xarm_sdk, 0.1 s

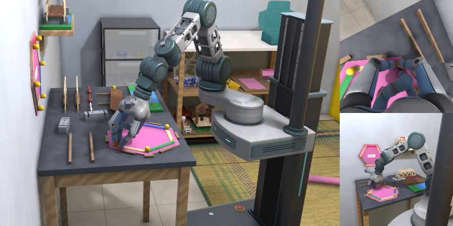R 568 49 808, 43 4 -90, 8 -100 -1, 19, tips 0 -18 158, 21 0 157, 0 20 158, 24 0 98. Camera 903 1321 1442, -34 -86 -38, -93 35 4
arm.set_servo_cartesian([568.3, 49.2, 808.0, -179.7, -25.4, 4.2])
arm.set_gripper_position(101)
arm.move_thumb(0.0, -18.1, 157.7)
arm.move_index(20.6, 0.0, 157.2)
arm.move_middle(0.0, 19.9, 157.7)
arm.move_ring(23.5, 0.0, 98.3)

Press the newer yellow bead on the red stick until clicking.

arm.set_servo_cartesian([565.3, 48.0, 794.4, -179.9, -23.4, 4.3])
arm.set_gripper_position(98)
arm.move_thumb(0.0, -18.3, 157.3)
arm.move_index(11.7, 0.0, 157.2)
arm.move_middle(0.0, 19.8, 157.7)
arm.move_ring(23.4, 0.0, 98.3)
